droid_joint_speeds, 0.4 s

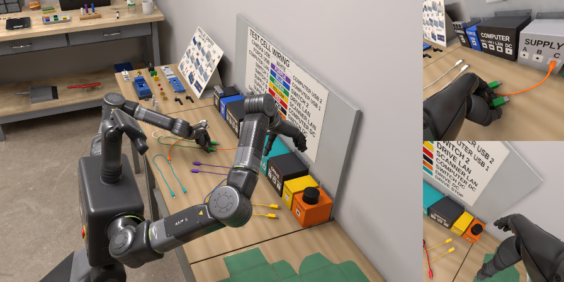R joints 130 21 -77 65 -100 97 -137, 593 -119 374, 0 0 -100, 100 0 0, 96, tips 15 -12 123, 21 106 124, 4 106 125, -13 107 122, -28 104 102. L joints 119 77 -124 114 43 -59 118, 535 413 15, 36 -26 -89, -58 -81 0, 11, tips 15 -28 124, 15 -64 126, 6 -44 74, -10 -40 66, -21 -39 60. Torso joints 187. Base. Camera 4 -1021 1183, 29 75 -59, 93 -36 0

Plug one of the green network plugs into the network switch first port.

[0.00, 0.00, 0.00, 0.00, 0.00, 0.00, 0.00, 0.00, 0.000, 0.000, 0.000, 0.000, 0.000, 0.000, 0.000, 0.000, 0.000, 0.000, 0.000, 0.000, 0.000, 0.000, 0.000, 0.00, 0.00, 0.00, 0.00, 0.00, 0.00, 0.00, 1.00, 0.000, -0.005, 0.000, 0.003, 0.012, 0.001, 0.000, 0.000, 0.000, 0.000, 0.000, 0.000, 0.000, 0.000, 0.000, 0.000, 0.000, 0.000, 0.000]
